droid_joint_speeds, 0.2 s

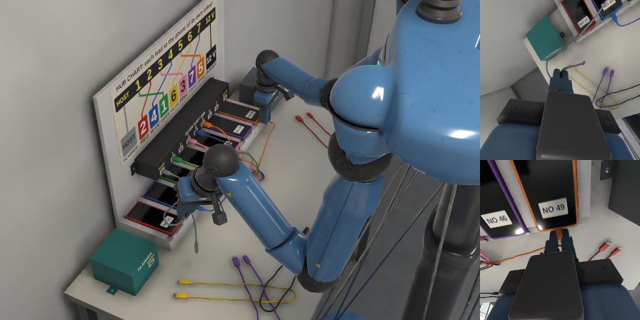R joints 28 32 55 0 -87 -29, 553 -472 834, 0 0 -100, 0 -100 0, 11. L joints -2 1 137 0 -111 -43, 468 203 1055, 47 -1 -88, -63 -71 -32, 3. Torso joints 737. Base. Camera -88 1056 2106, 32 -68 -66, -90 -44 1

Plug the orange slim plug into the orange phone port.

[0.01, -0.02, 0.03, 0.01, -0.01, -0.01, 0.75, 0.00, -0.01, 0.01, 0.00, 0.00, 0.00, 0.95, 0.000, -0.002, 0.000, 0.00]
